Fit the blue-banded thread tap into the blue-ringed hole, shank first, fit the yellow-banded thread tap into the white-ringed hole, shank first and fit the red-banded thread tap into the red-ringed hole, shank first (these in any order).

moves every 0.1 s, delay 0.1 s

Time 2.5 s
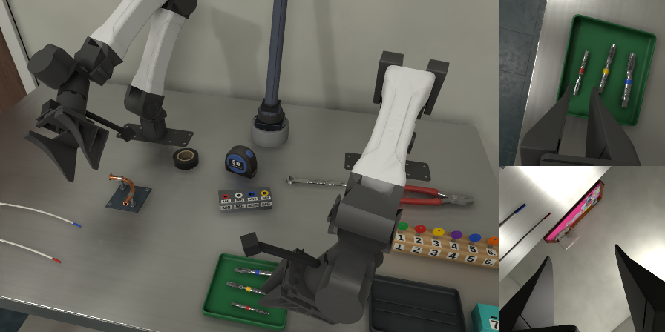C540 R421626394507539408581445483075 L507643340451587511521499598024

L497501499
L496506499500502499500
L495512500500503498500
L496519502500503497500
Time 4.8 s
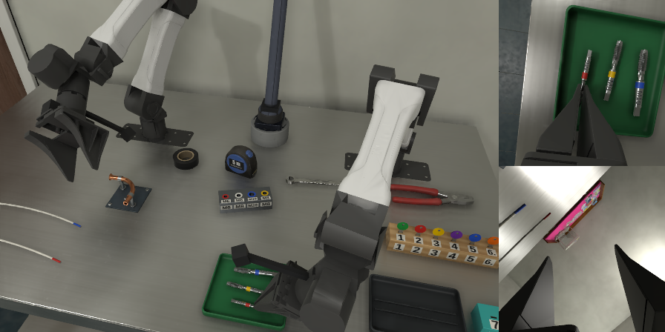C540 R421626394507539408581445483075 L505650340456589511530503595005

L496468520472528497500
L495471527471530497500
L493474533471530496500
L492477538471531496500
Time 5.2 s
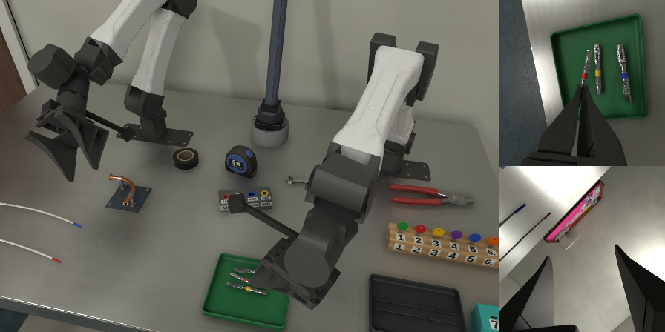C540 R421626394507539408581445483075 L504640346459591496557529577005

L491478543470531496500
L490480547470531497500
L489481550470531497500
L488484551470530497500
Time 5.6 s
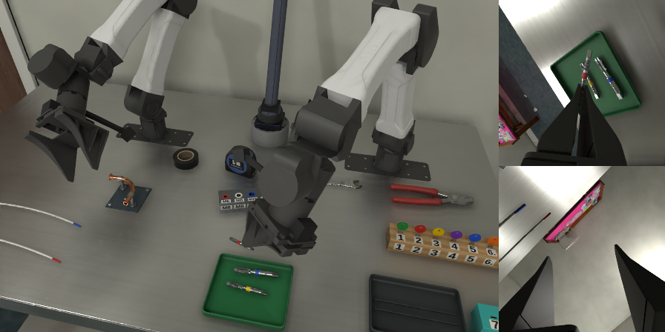C540 R421626394507539408581445483075 L501633358459589482578545543005

L488486552470530496500
L489489551470530496500
L489491549470531496500
L490493546470531496500
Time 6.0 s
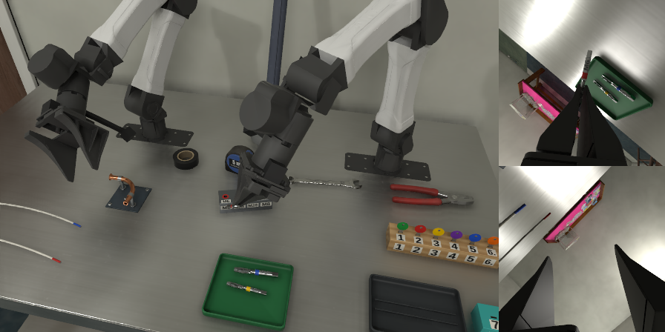C540 R421626394507539408581445483075 L496628375453582467587548496005

L491495543471530497500
L492497537471530497500
L493499532471529497500
L494501524472528497500
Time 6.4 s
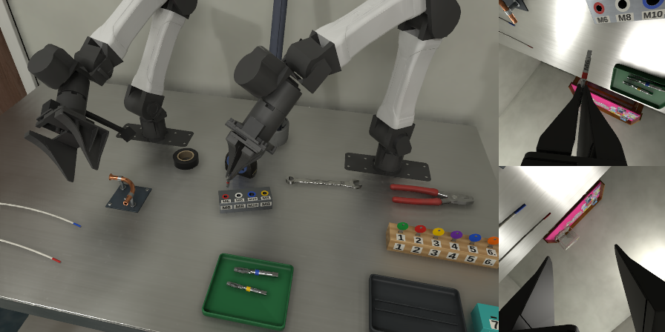C540 R421626394507539408581445483075 L492626393441570459577533445005

L495503518475526498500
L496503513479522498500
L497503509483518499500
L497504506488513499500
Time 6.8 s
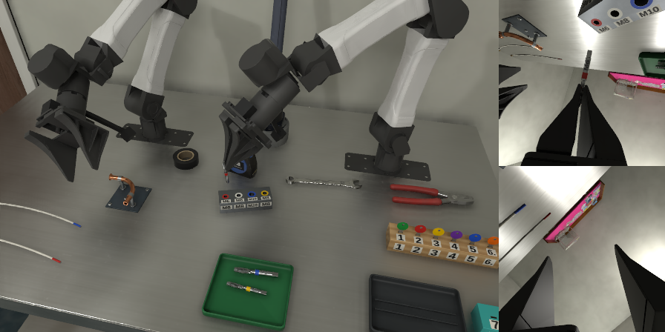C540 R421626394507539408581445483075 L490627400431560460556510418005

L498505504492508500500
L499503502
L499501501498502500500
hold
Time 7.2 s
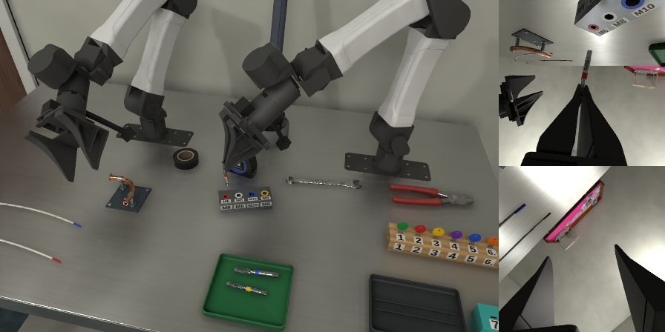C540 R421626394507539408581445483075 L490629401427557462546499411005

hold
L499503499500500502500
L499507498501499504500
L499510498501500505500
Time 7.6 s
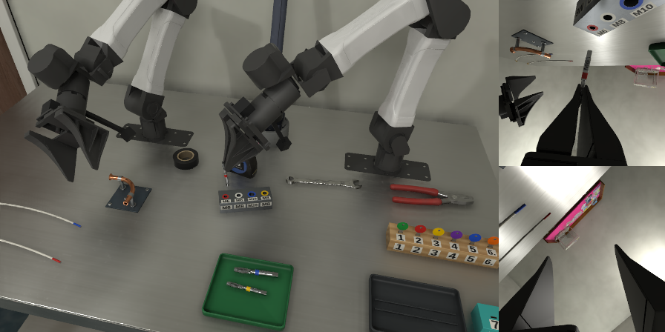C540 R421626394507539408581445483075 L490629401427557462546499411005

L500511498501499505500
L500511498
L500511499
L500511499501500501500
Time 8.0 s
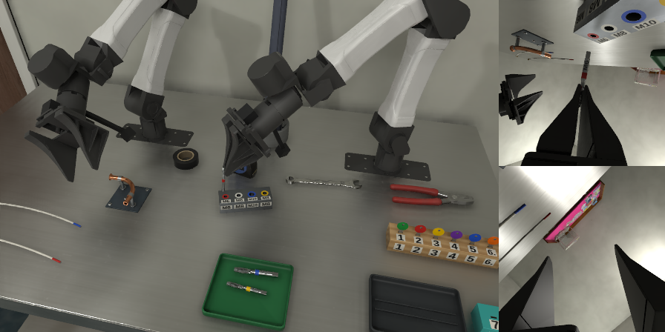C540 R421626394507539408581445483075 L490632400424553462547502412005

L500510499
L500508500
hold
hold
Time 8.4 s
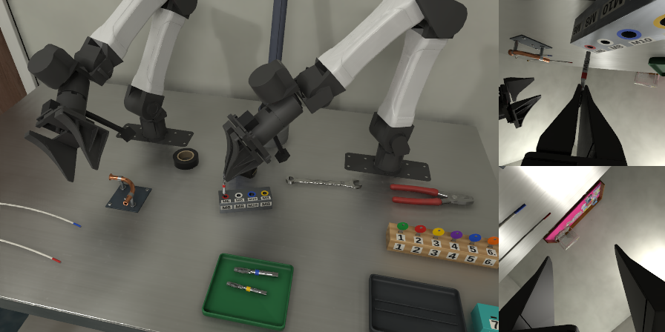C540 R421626394507539408581445483075 L490636400424553462547503412005

hold
L500499500503500496500
L499498499505500492500
L498496499506500490500
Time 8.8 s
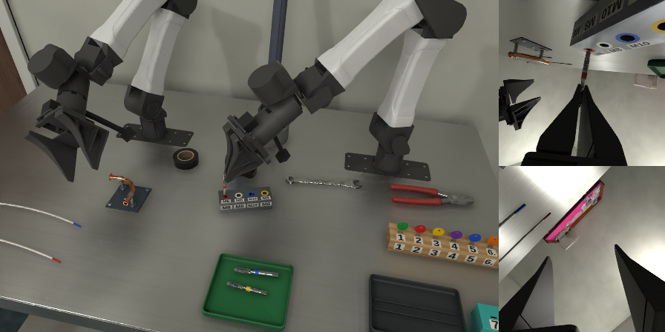C540 R421626394507539408581445483075 L490636400426555463547503412005

L498495499506500492500
L499493500
L499492500
hold
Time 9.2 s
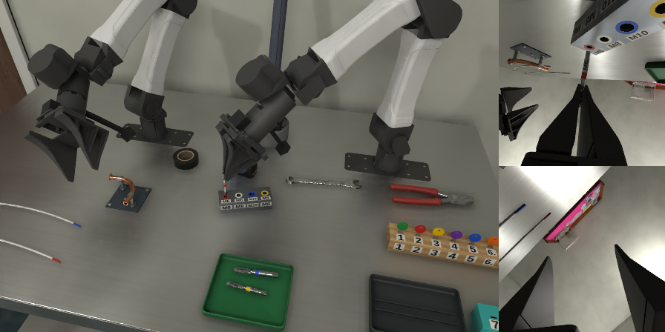C540 R421626394507539408581445483075 L490634400431564466547504412005

L499496499
L498497499500500501500
hold
L498497499
hold
L499501500
L499505500501500500500
L500507499
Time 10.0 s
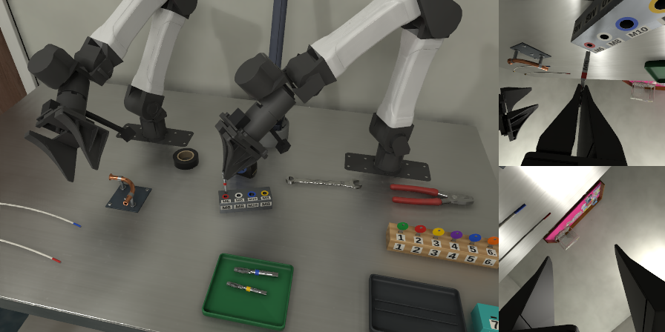C540 R421626394507539408581445483075 L490634400431564466547504412005

L500508500
L500506500500500500500
hold
hold
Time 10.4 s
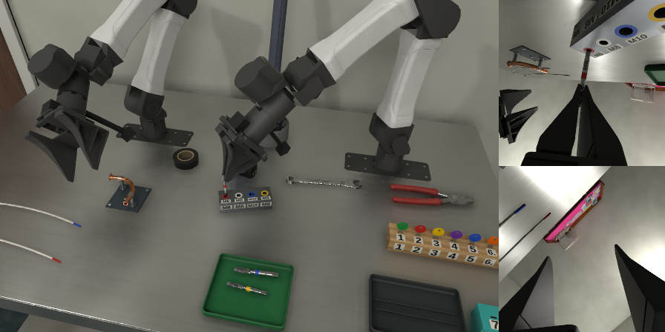C540 R421626394507539408581445483075 L490636400431565467546504412005

hold
L499502499
L499503499
L500504499
L500504499
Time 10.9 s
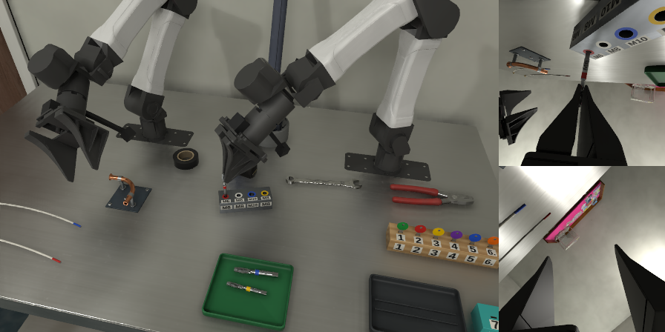C540 R421626394507539408581445483075 L490637400431564467547504412005

L500504499
L500505499
L500504499
hold
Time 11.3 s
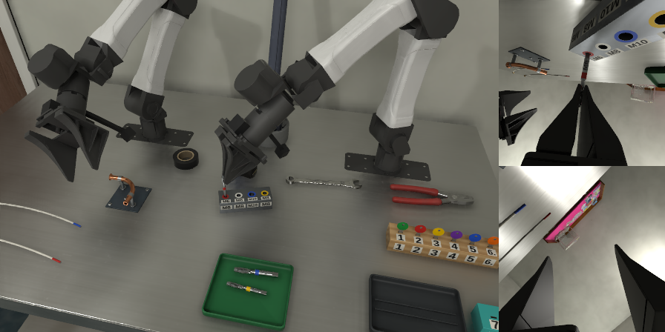C540 R421626394507539408581445483075 L490637400431564466547504412005

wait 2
L500503500497500503500
L501505501495500505500
L502510500495500505500
L502512499
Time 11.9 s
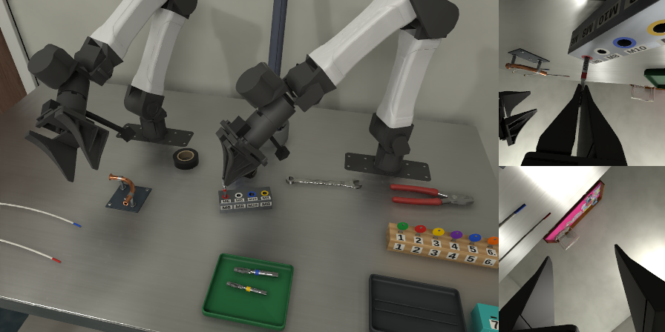C540 R421626394507539408581445483075 L490639400430562465546503411005

L502513499
L502514500
L503514499
hold
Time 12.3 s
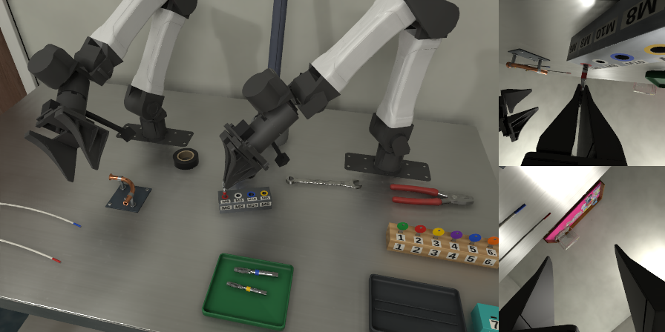C540 R421626394507539408581445483075 L490641400427558464546503411005

hold
hold
L503512500501499496500
L502512500502499495500
L502511499503499495500
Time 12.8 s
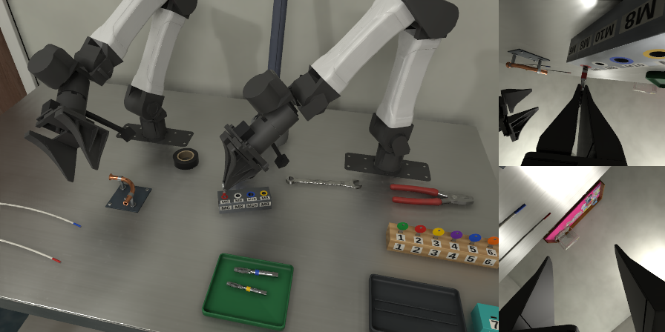C540 R421626394507539408581445483075 L489641400427557464546503411005

L502511500
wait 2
L503507500502499498500
L503504500
L503505501500500500500
L503506501499500501500
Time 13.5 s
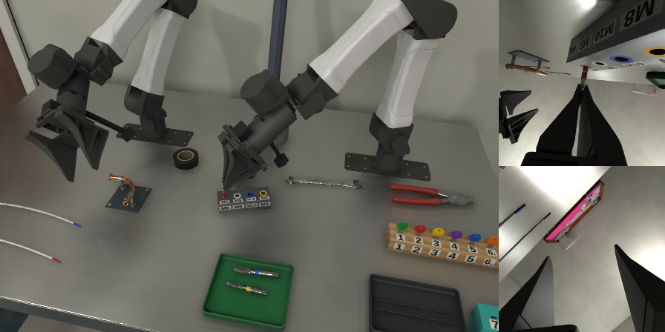C540 R421626394507539408581445483075 L489641400427559464546503411005

L503506501498500502500
L503506499498499502500
L504508499499499500500
L504509499
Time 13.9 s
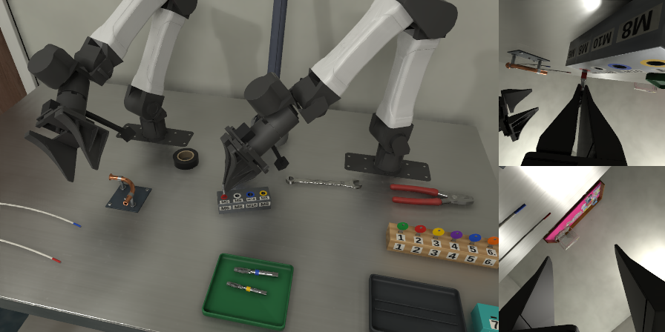C540 R421626394507539408581445483075 L489642400426556463546503411005

L503509501
L503509500
hold
hold
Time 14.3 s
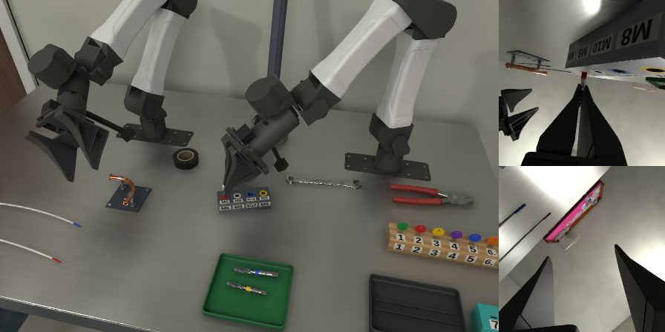C540 R421626394507539408581445483075 L489643400425555463546503411005

L503508500500499497513
hold
L503507499
L502503500500500499500
hold
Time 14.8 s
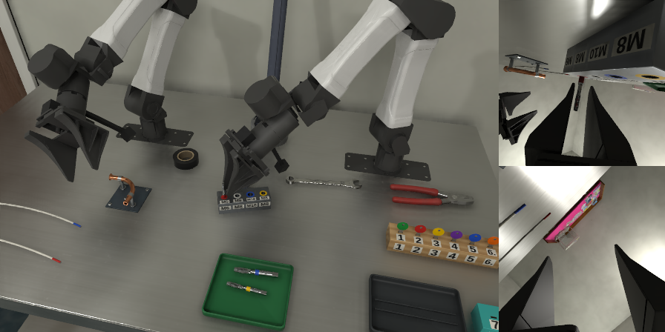C540 R421626394507539408581445483075 L490644400426556462546502411018

hold
R501501500500496502500 L504490501500500500500
R504501498501491504500 L509477502
R512501494501483508500 L521464502
R519500489501476512500 L532458500500501501500
R533502482501471515500 L544460496
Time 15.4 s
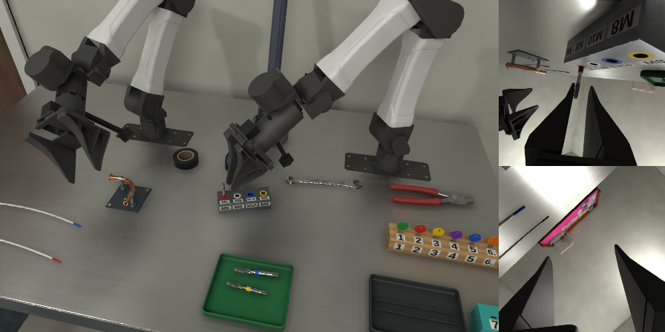C540 R423627393514540410585448490075 L493639401427557463547502412018

R544505474502468517497 L552467493
R553506469501469516500 L558478492
R556507465501471515491 L560487492
R559509466502474514500 L562493490
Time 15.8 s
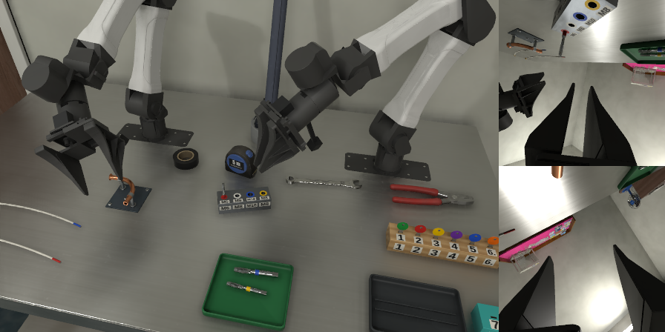C540 R436628385536546419591465521072 L509626398425555462546502411018

R561511467502476513488 L562495489
R560512468502477512500 L563494488
R559513468502478511488 L562494489
R559513468502478512500 L561497490
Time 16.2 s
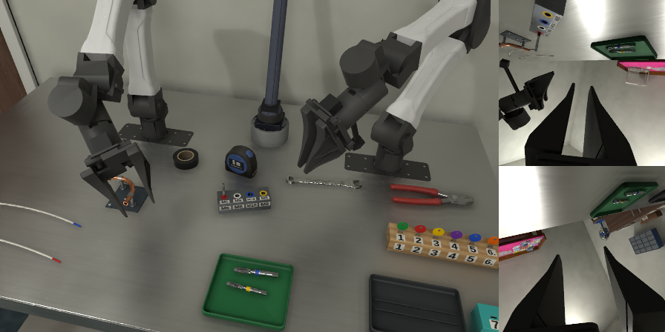C540 R456631374551554432586478547051 L530623394426556462546501411018

R559513468502477512490 L557499491502500500500
R559513468502476513500 L546498493
R557514469502475513497 L531496496
R556516469503472515500 L517496498499501502500
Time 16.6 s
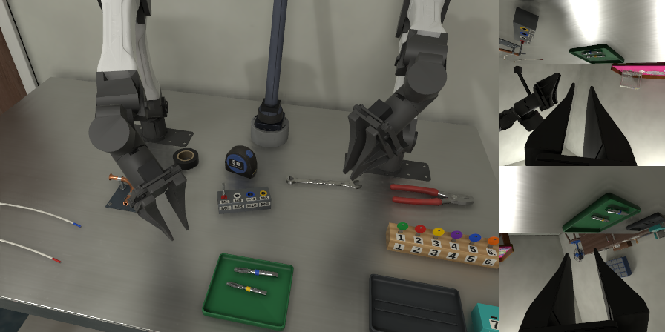C540 R473634364558561446575487565029 L548623390427558463547503412018

R554519471503469516500
R544520478503469516500
R530519487503473515500
R517516495503480511500
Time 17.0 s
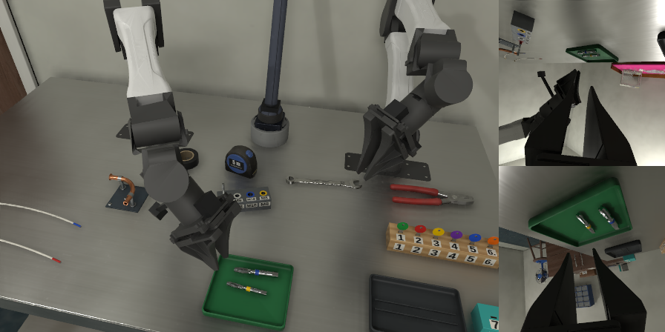C540 R494639351561573469547498588026 L554623390426556463547503412018

R509513498502487507500
R504509499501493504500
R501505499
hold
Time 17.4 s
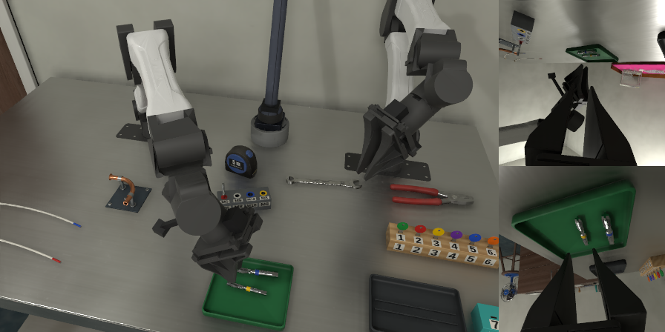C540 R498643350558580482530500596026 L554623390426556463547503412018

hold
R503504500500500499500
R505506501499500497500 L500498500
R505513502
R504518504500500498500
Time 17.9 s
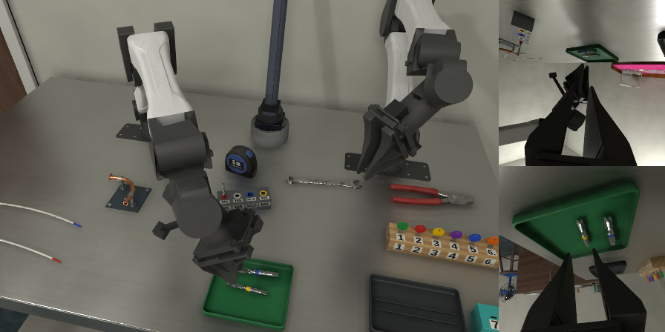C540 R498643350558579482529500596026 L554623390426556463547503412018

R503519503
R503518501500500499492
R502514500
R502511500
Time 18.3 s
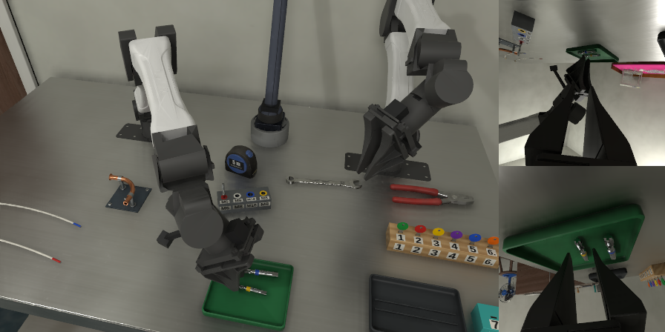C540 R499650351560578482529500596024 L554623390426556463546503412018

hold
R501507502502499500500
hold
hold
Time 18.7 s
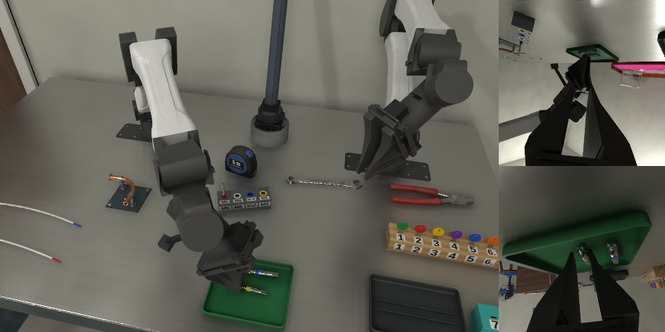C540 R499652350560578481529500596018 L554623390426556463546503412018

hold
hold
R501506502502500500482
hold
hold
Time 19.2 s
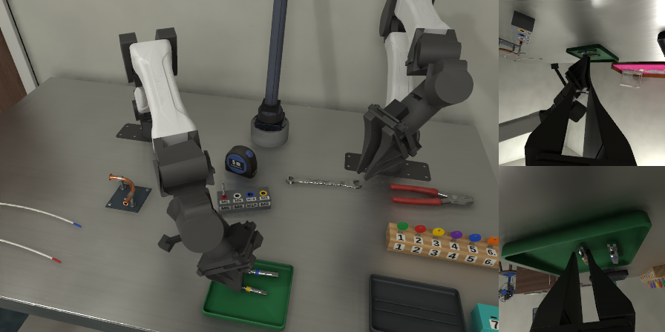C540 R500652350560578482529500596007 L554623390426556463546503412018

hold
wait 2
R500494503502502500500
R499484504505505501500
R497479506511512500500
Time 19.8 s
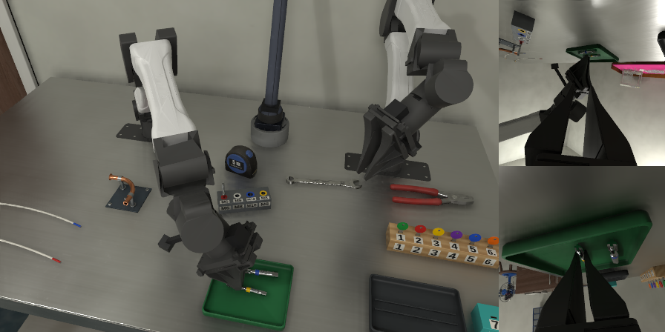C540 R500651350560578482530499596007 L554623390426556463546503412018

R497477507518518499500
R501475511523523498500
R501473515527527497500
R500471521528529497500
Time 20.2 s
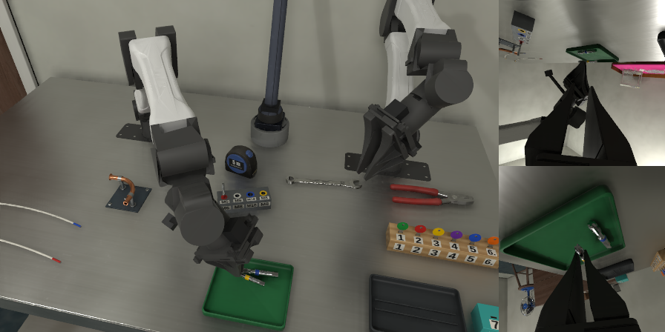C540 R499645353557581486546483587007 L554623390426556463547503412018

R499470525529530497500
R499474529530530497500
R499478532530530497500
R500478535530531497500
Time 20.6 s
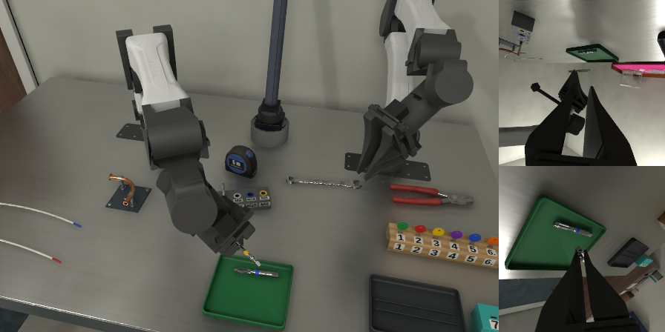C540 R499636360556582492568459561007 L554623390426556463547503412018

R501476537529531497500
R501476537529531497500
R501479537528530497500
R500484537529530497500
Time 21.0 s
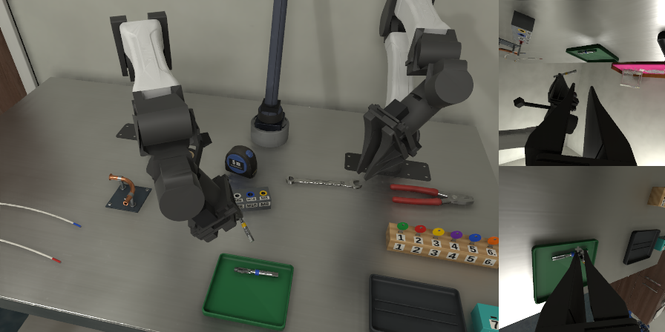C540 R499629373558582503581442510007 L554623390426556463546503412018

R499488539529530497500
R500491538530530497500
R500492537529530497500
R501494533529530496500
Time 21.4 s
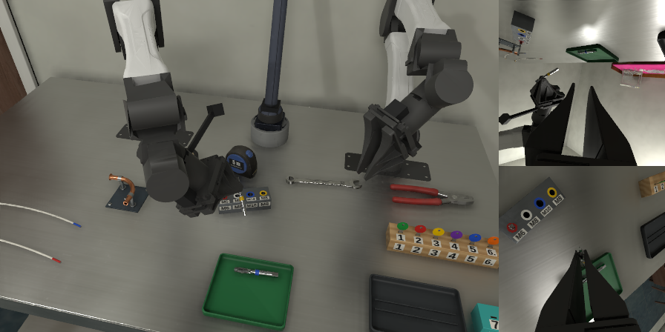C540 R498625386562578509574445462007 L554623390426556463547503412018

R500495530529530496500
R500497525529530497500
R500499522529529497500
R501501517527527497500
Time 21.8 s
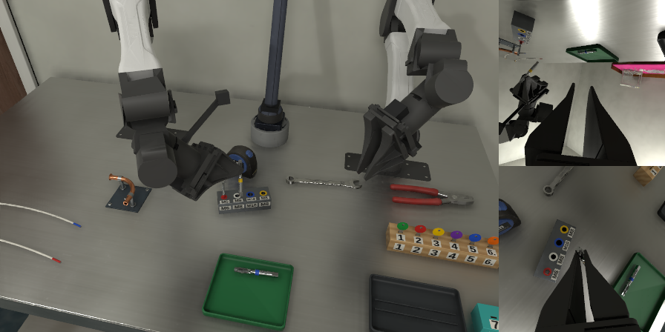C540 R498624396568572512552464422007 L554623390426556463546503412018

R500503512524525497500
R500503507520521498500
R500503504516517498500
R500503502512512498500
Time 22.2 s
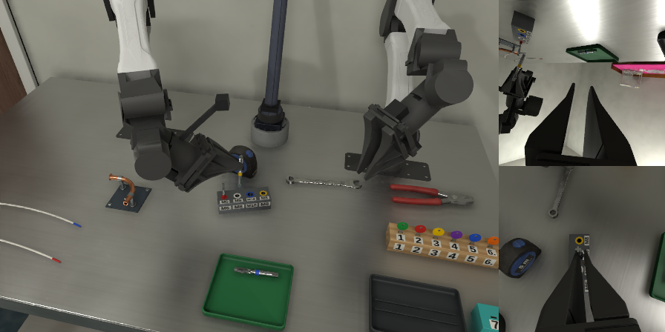C540 R499625401573567511525489404007 L554623390426556463546503412018

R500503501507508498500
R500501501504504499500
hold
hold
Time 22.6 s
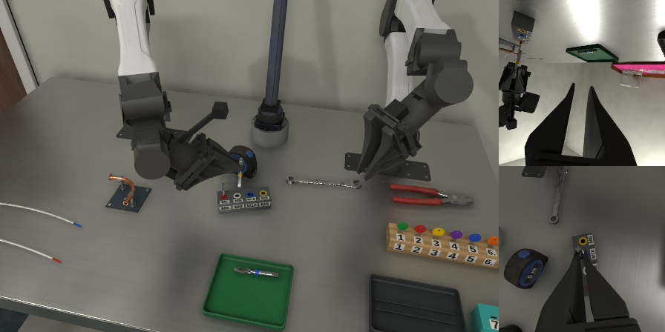C540 R499626402575565511514500401007 L554623390426556463547503412018

R499501501500501499500
R497504501
R496507502500502499500
R496507501
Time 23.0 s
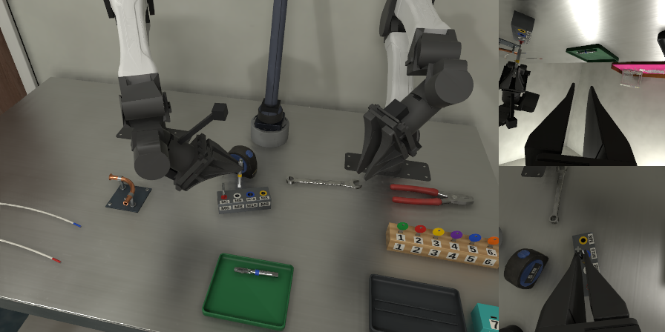C540 R498627402575565510513501401007 L554623390426556463547503412018

R498509502
R499510501501501499500
R499512500
R500511500
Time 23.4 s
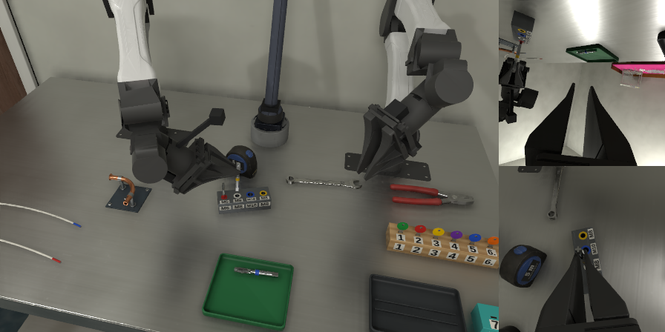C540 R497631402575565509512500401007 L554623390426556463546503411018

R500508500
hold
hold
hold
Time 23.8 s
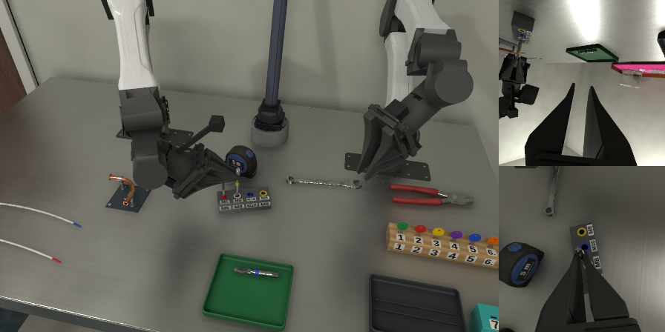C540 R497634402575565509511501401007 L554623390426556463547503412018

R501502500
R501503500
R501504501501499499500
R501503501
R501504501
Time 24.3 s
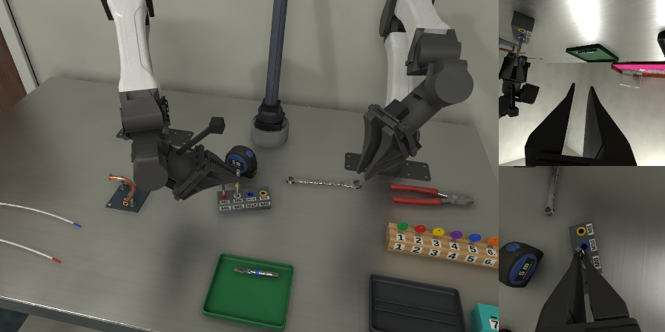C540 R497634402575565510512501401007 L554623390426556463546503412018

R501504501
hold
R501503501
hold
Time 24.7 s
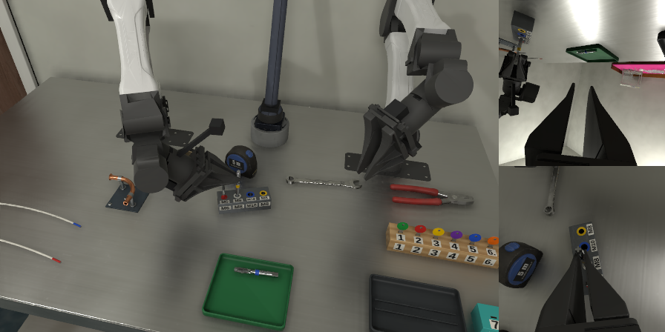C540 R498635402576565510512501401007 L554623390426556463547503412018

hold
R499505501500500498500
R497508500500500495500
R498511501
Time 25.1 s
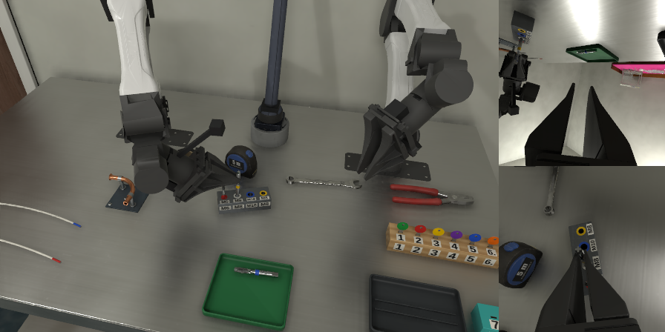C540 R497636402576565510512501401007 L554623390426556463547503412018

R499512501501499496500
R500514501
R500518500
hold
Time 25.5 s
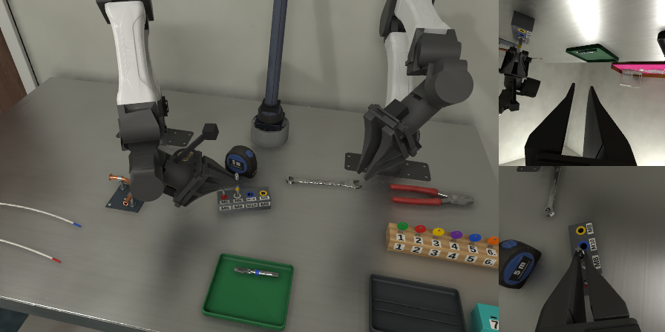C540 R497637402580559511513501401007 L554623390426556463546503411018

R500510500500500502500
hold
hold
R500504501499500501513
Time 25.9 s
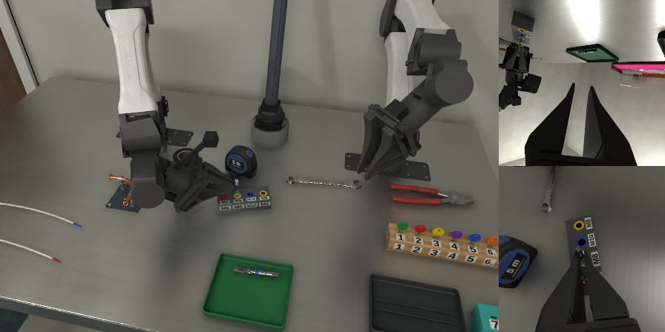C540 R497641402580560511513502401007 L554622390426556463547503412018

hold
hold
hold
R500502500
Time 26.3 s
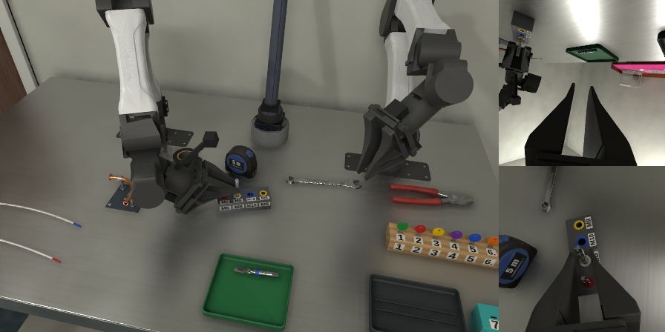C540 R497641402580559511512501401020 L554622390426556463547503412018

hold
hold
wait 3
R499500500500500502500
R495490498499500503500
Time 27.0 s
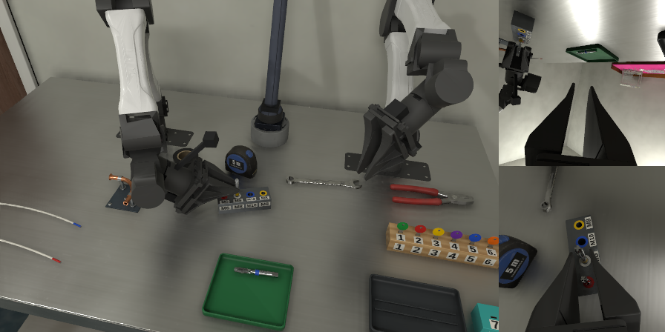C540 R497641402580559511512501401020 L554622390426556463547503412018

R493478493498500504500
R495470478498501508500
R498472462499502512503
R505482448499503514500
